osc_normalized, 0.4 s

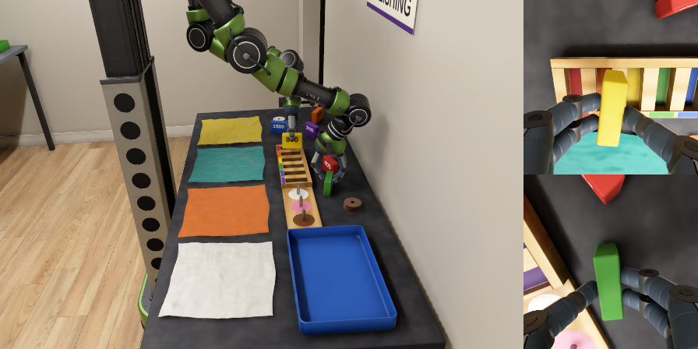R 496 -243 52, 0 0 -100, 96 -29 0, 17, tips 0 -18 145, 12 16 146, -12 16 147. L 401 -38 108, 0 1 -100, -10 -99 -1, 17, tips 0 18 145, 12 -16 147, -12 -17 146. Base. Camera 274 -1376 737, 1 86 -50, 100 -4 -5

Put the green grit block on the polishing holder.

[0.000, 0.000, 0.000, 0.000, 0.000, 0.000, 0.96, 0.000, 0.000, 0.000, 0.000, 0.000, 0.000, 0.000, 0.000, 0.000, -0.013, -0.137, -0.093, -0.003, 0.009, 0.076, 0.97, 0.000, 0.000, 0.000, 0.000, 0.000, 0.000, 0.000, 0.000, 0.000, 0.000, 0.000, 0.000]
